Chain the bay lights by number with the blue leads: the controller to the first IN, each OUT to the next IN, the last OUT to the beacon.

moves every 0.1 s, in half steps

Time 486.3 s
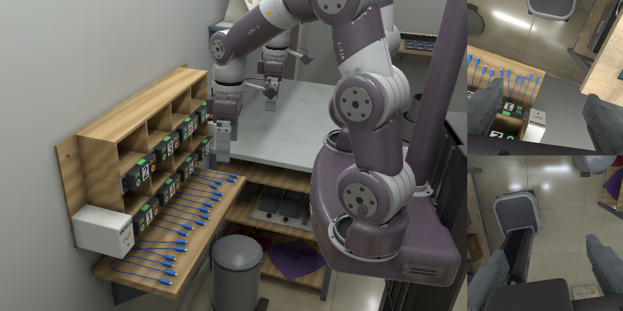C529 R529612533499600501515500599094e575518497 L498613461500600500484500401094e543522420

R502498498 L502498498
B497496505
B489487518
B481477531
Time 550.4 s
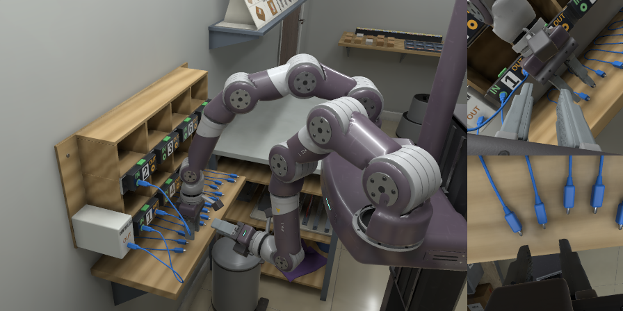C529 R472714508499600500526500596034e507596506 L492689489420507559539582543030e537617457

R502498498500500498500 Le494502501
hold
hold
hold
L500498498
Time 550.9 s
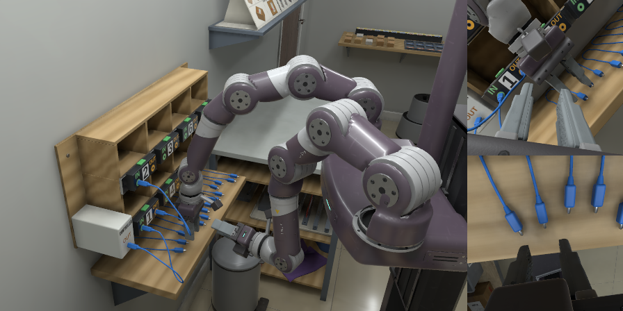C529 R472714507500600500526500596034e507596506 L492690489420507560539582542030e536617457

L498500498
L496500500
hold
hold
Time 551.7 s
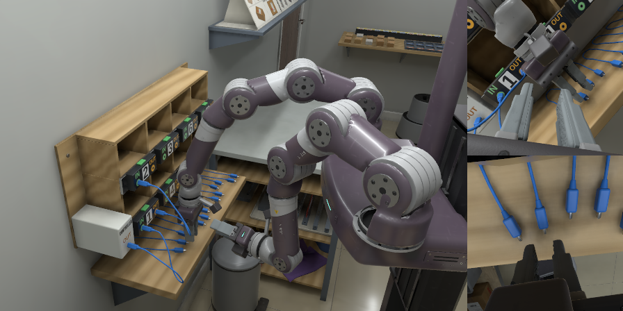C529 R471718508500600500525500597021e507601506 L491690489420507560539582542030e536617457

R485546506
R490530503500498502500 L502498498
R496514500
R500504498
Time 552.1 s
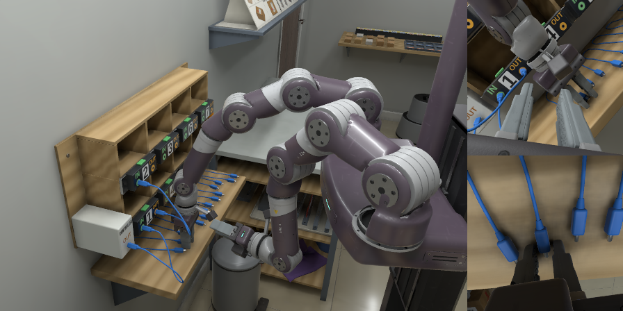C529 R468725509500600500524500597021e507610507 L491690489420508560539582542030e536617457

hold
hold
R502500498500500500479
hold
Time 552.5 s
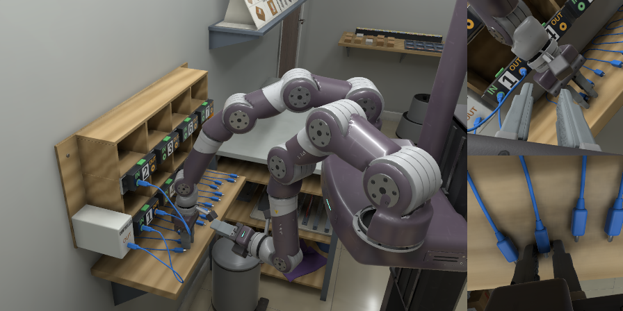C529 R468725509499600500524500597019e507610507 L491690489420507560539582542030e536617457

hold
hold
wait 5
R506490497e502504500 Le482502518
R511478495500498500500e494474499 Le482502516
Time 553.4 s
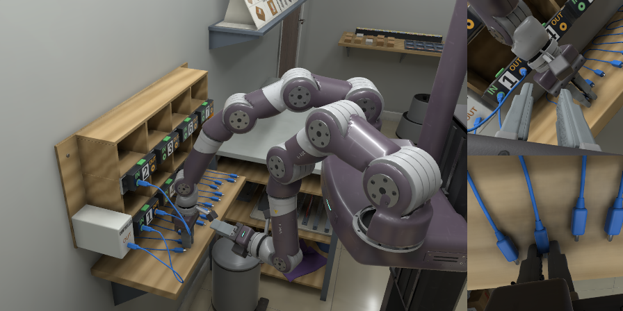C529 R468725509500600500524500597012e507610507 L491690489420507560539582542030e535617459

R515456496500488500500
R523440496500472500500
R524442499502446504500
R520450502503424512500
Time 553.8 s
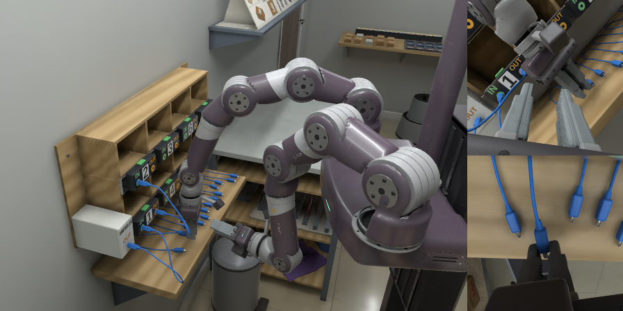C529 R472715509497600500502500600012e507596507 L491690489420507560539582542030e534617459

R512462505510412523500
R507472507514408534500
R505474507522408539500e518470504
R503472506528410541500e519480508
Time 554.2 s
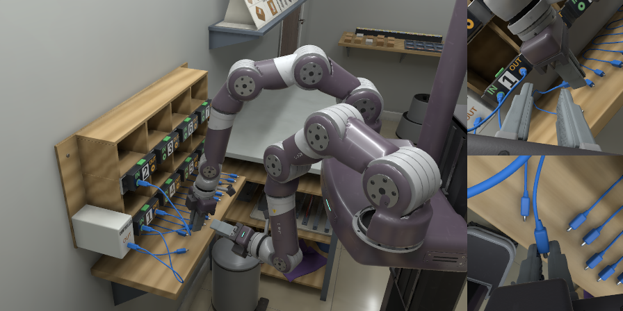C529 R474708510474597502442483580012e510586507 L491690489420507560539582542030e534617459

R503472508530410541500 L502500504498500500500
R504474502526410543500 L501504510
R504474498516410540500 L500506520
R507474495506410537500 L499508530
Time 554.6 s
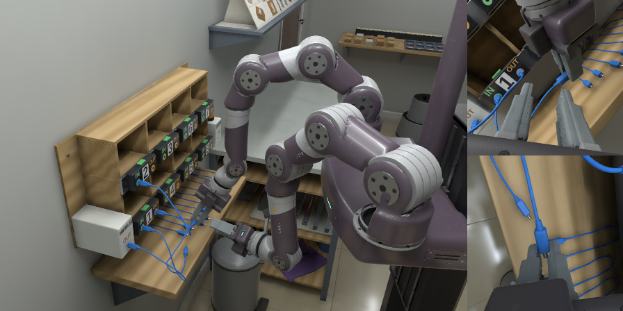C529 R474703511447585493417450524012e514585514 L491691491420508560539582541030e535618460

R507478491500410534500 L498510538
R505484487498412536500 L500510538
R503488486498418542500 L500510536
R503490488499426544500 L499510530
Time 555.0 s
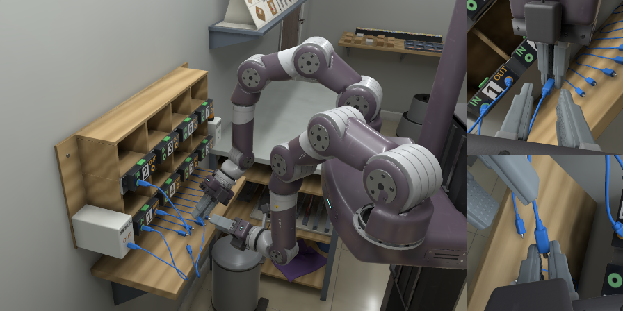C529 R475699509442569457435429473012e518591531 L490694500420508560539582541030e538620464

R503492492500446538500 L499506524
R503496494499466526500e504524521 L500502514e501504512
R500496496499484514500 L502500504
hold
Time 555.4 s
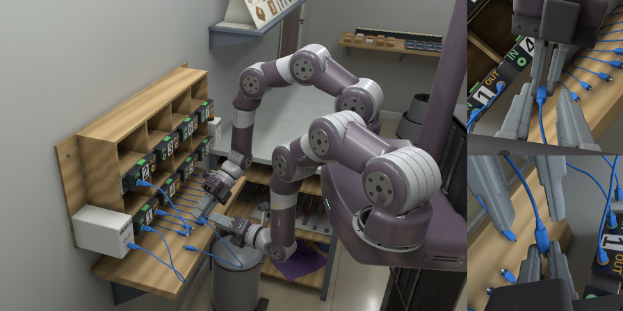C529 R475699508444558440460418458012e520597537 L490695504420508560539582541030e539622466

hold
hold
hold
hold
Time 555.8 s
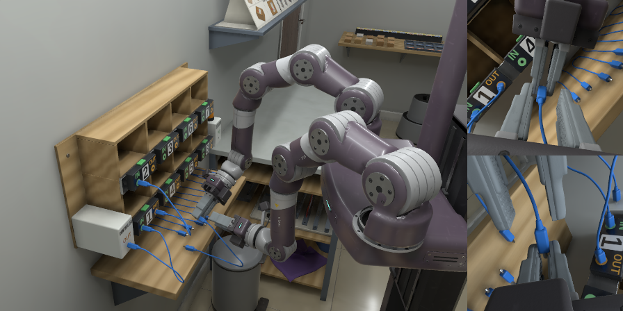C529 R475698508444557440461418458012e520597537 L490695504420508560539582541030e539621466

R502498498
L498500500
L484504500
L468508503500500500492
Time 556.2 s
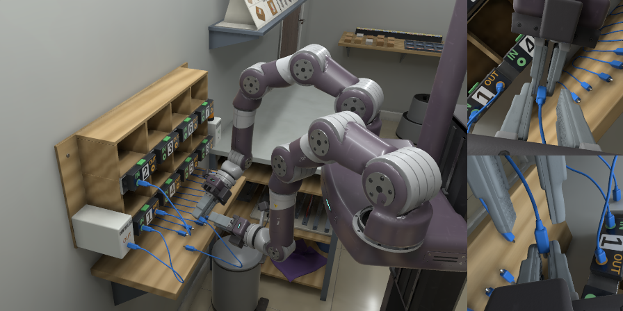C529 R475698508444557440461418458012e520597537 L489695504420508560539582541030e538622465

L459512504500498500500
L461512506
L477508504
L492500501
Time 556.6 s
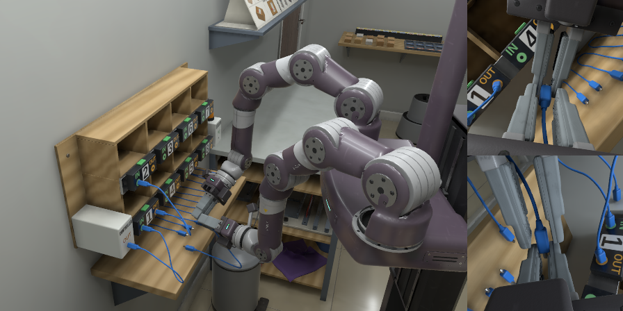C529 R475698508444557440461418458012e520597537 L481698505420508559539582542022e535625462

hold
hold
hold
L502498498502500500478
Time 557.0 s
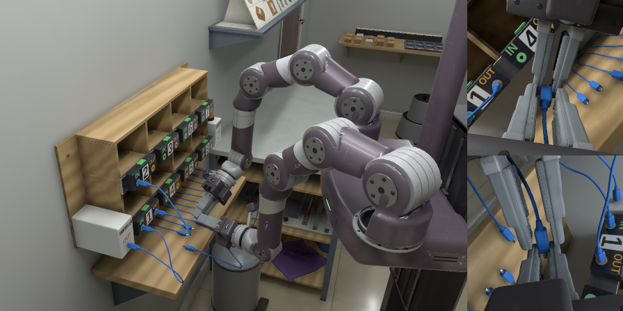C529 R475698508444557440461418458012e520597537 L480698506420508559539582542022e535625462

hold
L502498498500500500500
hold
hold
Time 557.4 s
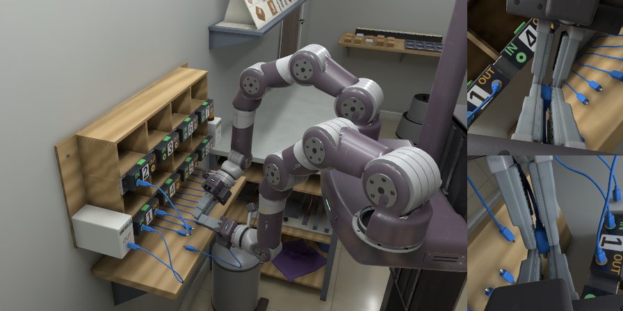C529 R475698508444557440461418458012e520597537 L481698506420508559539582542012e535625462

hold
R502498498500500500516
hold
hold
hold
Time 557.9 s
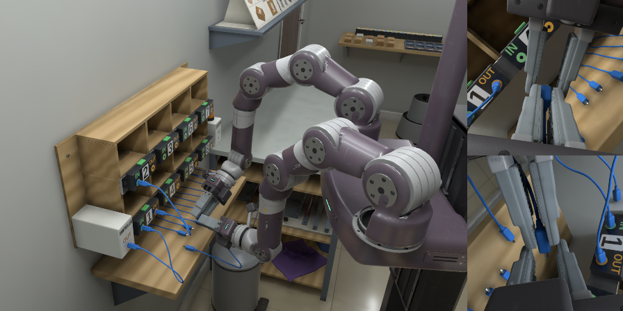C529 R475698508444557440461418458028e520597537 L480698506420508559539582542012e535625462

R502494504502502500500
R500490516504502502500
R499486528504510500500 L499500490502500498500
R502486538501522490500 L492502477507502493500
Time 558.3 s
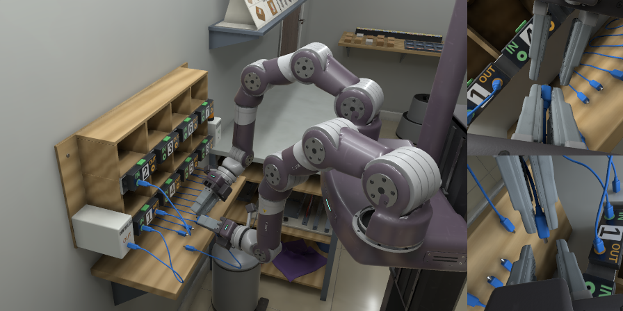C529 R475697513441559444458419459028e521596539 L480698504420508559540581543012e534625462

R503490543497542475500 L481504454516502484500
R508498541492566459500 L468506424525502476500
R509504529485586450500 L460510403531504469500
R508510515479596451500 L455510397536504468500
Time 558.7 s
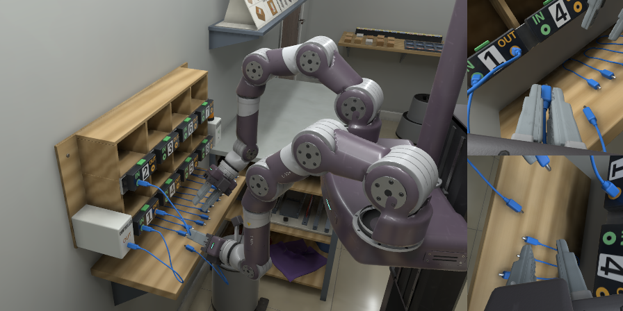C529 R476697521439573470424435497028e521587536 L473700488423512563555562556012e524625451

R507516495476602457500 L455510397536504468500
R507520475474606465500 L458510401534504467500
R504522462474610477500 L467508418527504473500
R503524456475612489500 L476504443520502480500
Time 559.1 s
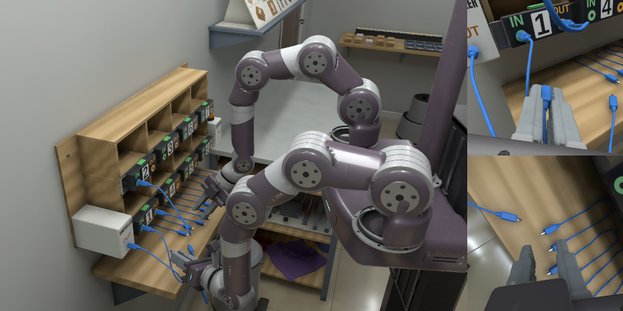C529 R476701516444583500438458567028e516584518 L464702469428513568567535565012e513626430

R501524454478612502500 L488502466511500489500
R503524454478610514500
R503522454477608524514 L502498498500500500500
R503520454479606530500
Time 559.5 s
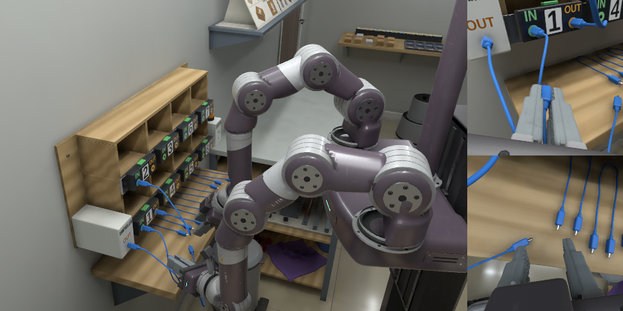C529 R476707506447579530512472595042e514591493 L463703467428513568568531566012e511627425

R503522454477604528500 L502498500
R505522454469600523500
R506520458470582515500
R507514471477558510500
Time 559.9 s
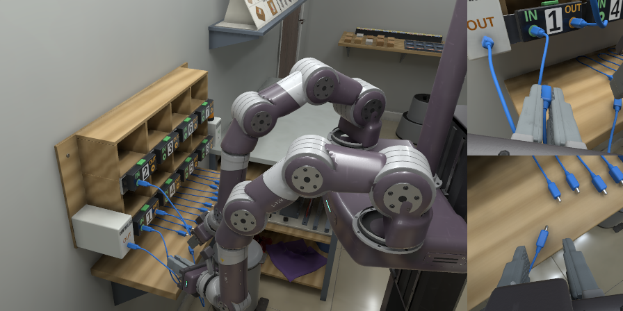C529 R477711496461581545571496570042e515597477 L463703466428513568568531566012e511627425

R506508485485532504500
R503502494494512501500
R502498500498502500500
hold
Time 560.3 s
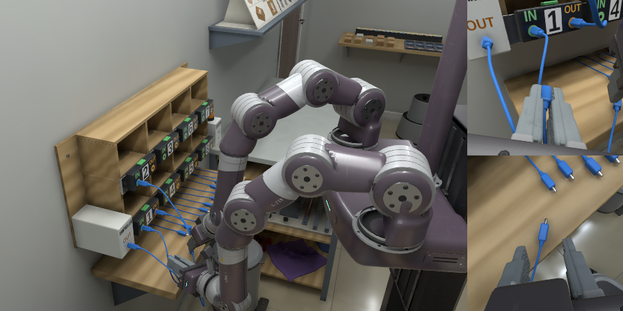C529 R477712495464582544578500563042e514598475 L463703466428513568568531566012e511627425

hold
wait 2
R504498504 L502498502
hold
hold
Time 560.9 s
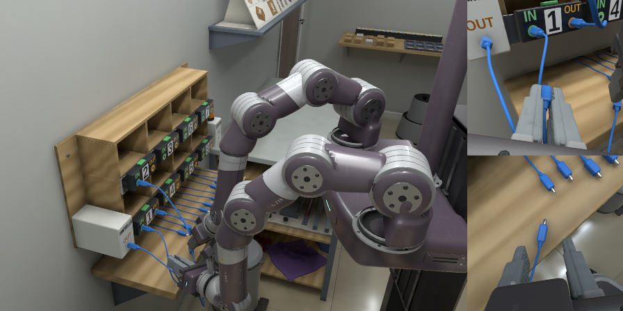C529 R477712495464582544578500563042e514597476 L463703467428513568568531566012e511627425

hold
R493520509500508502486
R482542520502516502500
R477552526502520500500
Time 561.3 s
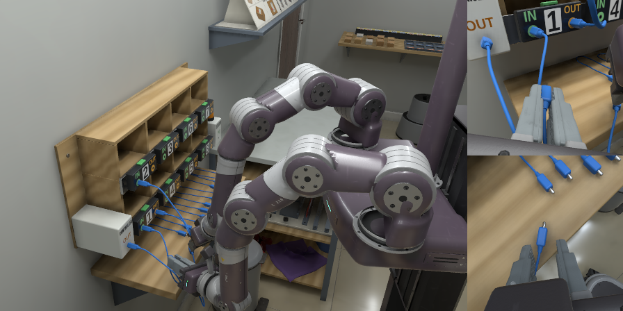C529 R475716497466582547581500558028e513603477 L463703467428513568568531566012e511627425

R477548524500518502500
R486532515500512502500
R495514508
hold
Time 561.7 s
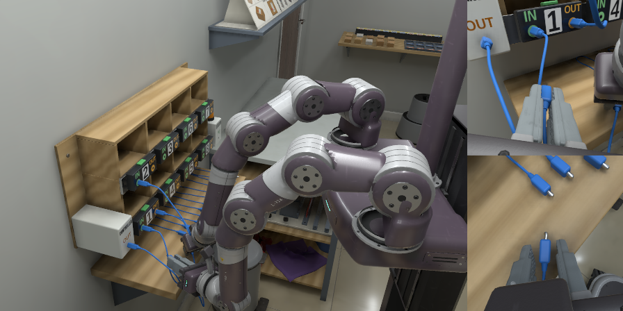C529 R472723500471582550586500550028e511611479 L463703467428513568568531566012e511627425

R500504502500500500473
hold
hold
hold
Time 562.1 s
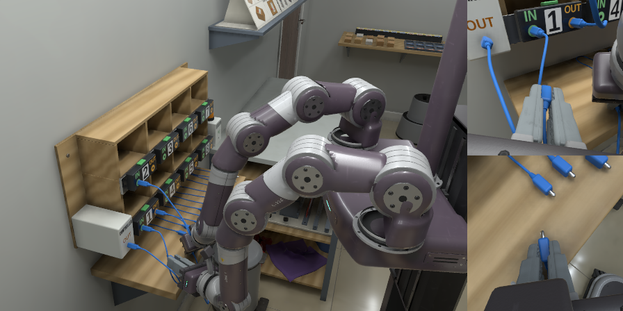C529 R471723500471582550586501550012e511612479 L463703467428513568568531566012e511627425

hold
hold
hold
hold
hold
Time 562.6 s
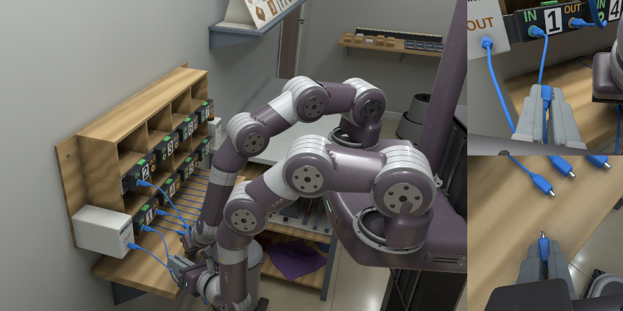C529 R471723500470582550586501550012e511612479 L463703467428513568568531566012e511627425

R506496505500498504500 L510498499
R508486505501494508500 L523498494
R505468507505484513500 L544496487
R505454513511474513500 L560494482
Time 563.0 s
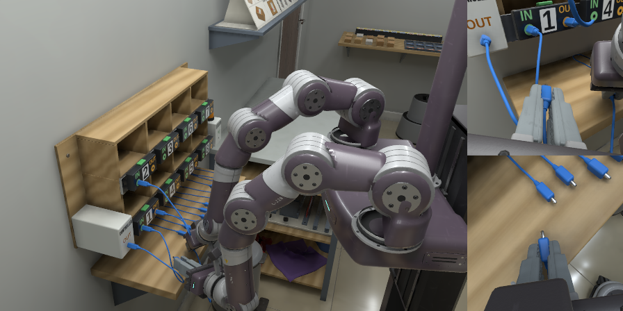C529 R472719502461578549582505558012e513609479 L469703465428514568568531566012e512626425

R499446526519458506500 L568486487
R490440541526446501500 L569472497
R483424550520450504500 L557450516498498502500
R480408552507464509500 L545430535496494504500
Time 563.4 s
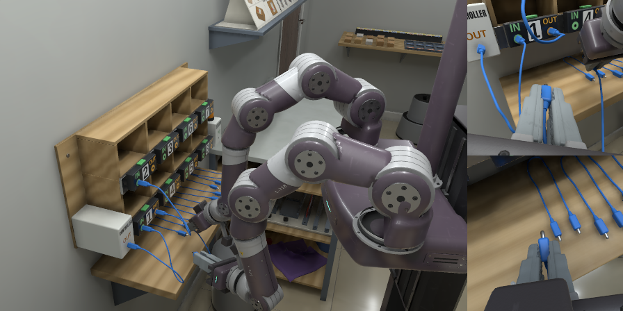C529 R469705510442570542557498582012e514599486 L482695465427514567567532567012e514621428

R483398550493478511500 L529418547493488507500
R487394547485486510500 L521412550489482509500
R490392533479490506500 L517410550487478511500
R492392517475492503500 L517410548487476511500
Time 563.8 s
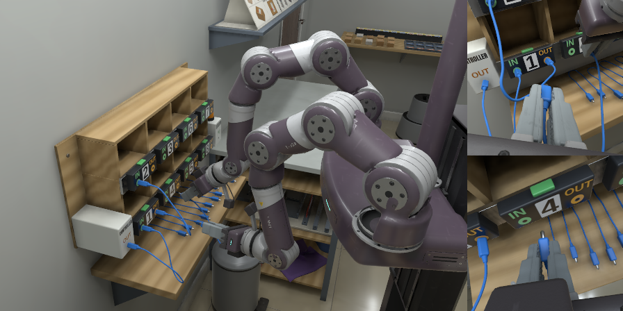C529 R466682519434570527548511587012e518577501 L486677476418515556556542571012e522603449

R496392504472490503500 L517410548487476511500
R496392496472488503500 L513410548487474511500
R499394492472490503500 L501412550487474511500
R499402490469490505500 L482418552487476511500
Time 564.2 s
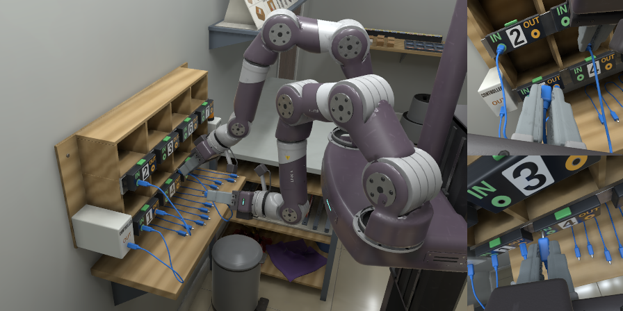C529 R466660518431572507540530586012e529556509 L487659486409514539540553575012e539584464

R497424490469488505500e530462517 L448438551487476509500e513446528
R495450491471488505500 L418460548487478507500
R495474491471488505500 L401480540489484505500
R497492490470488503500 L402492532494490503500
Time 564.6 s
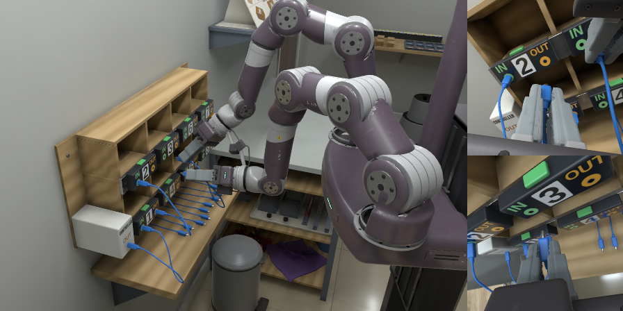C529 R465651517429569486532549581012e535548516 L469652496404511524526561575012e537578467

R499496490471488505500 L425496522
R503494490473490505500 L456498513
R505494492479492504500 L483496504
R505496494488494503500 L498498500
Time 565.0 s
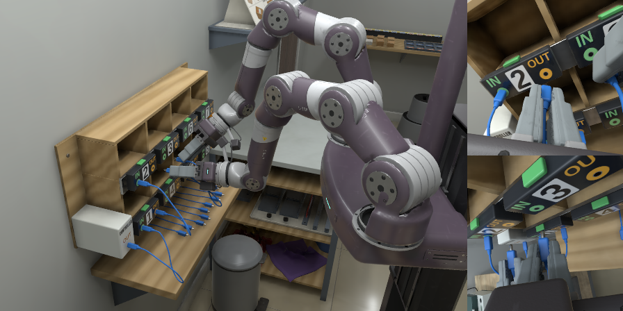C529 R465651516429564469525563573012e532550523 L460651499403511523525562575012e532580466

hold
R500498496498500502500 L500498498
hold
hold
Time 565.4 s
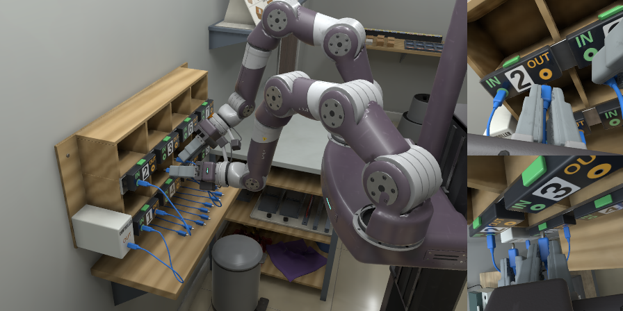C529 R465651515429562468524565572012e532551524 L460652499403511523525561575012e532580466

hold
hold
Re492494501 L504498496
R502496496 L505498494
hold
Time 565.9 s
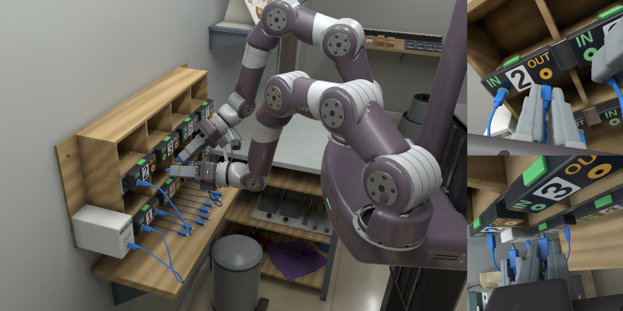C529 R465651515429562468524565572012e531551524 L461651499403511523525561575012e532580466

hold
hold
R490498501 L488498503
R475498505 L475498507
R469500509 L469498509
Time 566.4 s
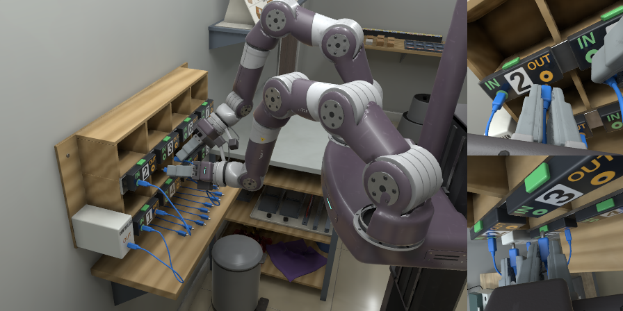C529 R463650516429562468524565572012e530551524 L458651500403511523525562575012e531581466

R471500509 L469500507
R475498507 L475498505
R481496504 L481498504
R481496504 L485496504
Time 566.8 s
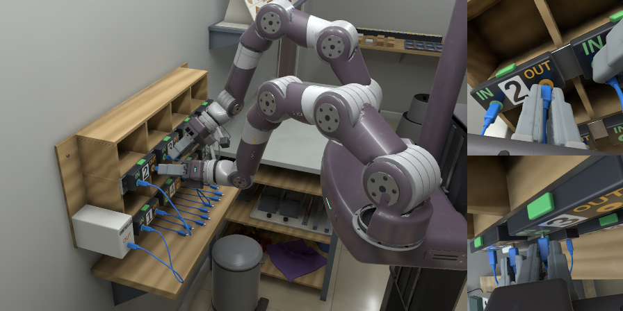C529 R457651518429563468524565572012e528553525 L452652501403511523525562575012e528583465

R477498506 L481496506
R471498507 L475496507
R469498509 L471498509
R473498507 L475498507
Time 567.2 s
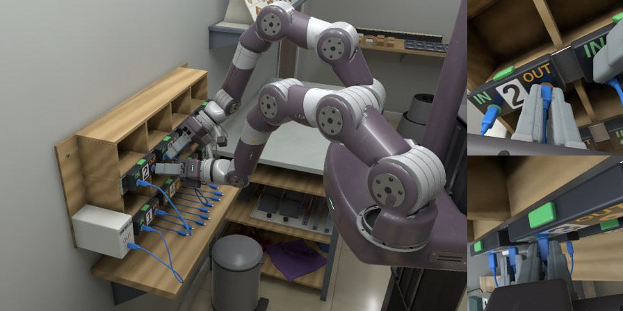C529 R456651518430563467524565572012e526554526 L450652502403512523525562574012e527585464

hold
hold
R469498507 L475498507
R465498508 L471498509
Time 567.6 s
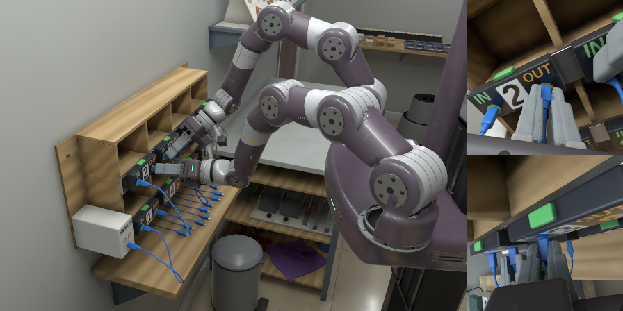C529 R456651518430564467524565572012e526555526 L450652502403512523525562574012e527585464

R463498510 L469498509
R465498508
R481498504 L486498502
R498498498 L502498498
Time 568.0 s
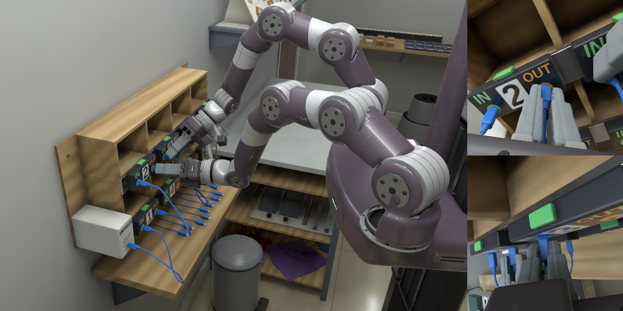C529 R456651518430564467524565572012e526555526 L450652502403512523525562574012e527585464

R502498496502504504500 L504498496
L504498496
hold
hold
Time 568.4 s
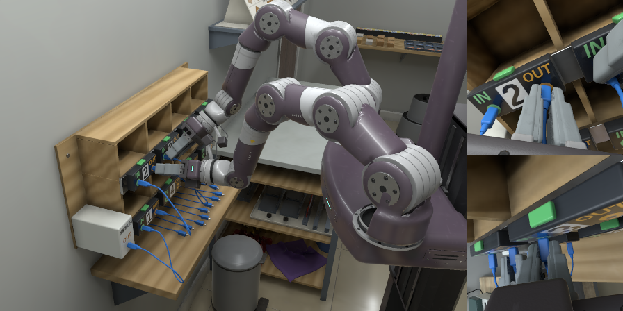C529 R456651518429563468524565572012e527553525 L450652502403511523525562575012e528584464

R500498496500502500514 L502498496500500500518
hold
hold
hold
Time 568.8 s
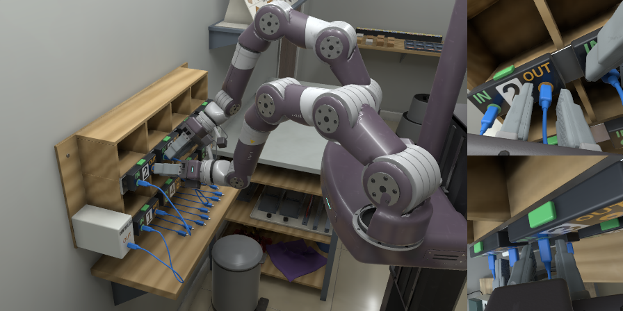C529 R456651518429563468525565572026e527553525 L450652502403511523525562575030e528584464

R508492499502500502500 L513496495
R514488503 L529494491
R525480507 L558490486498504502500
R543470511504502500500 L588486481496510504500
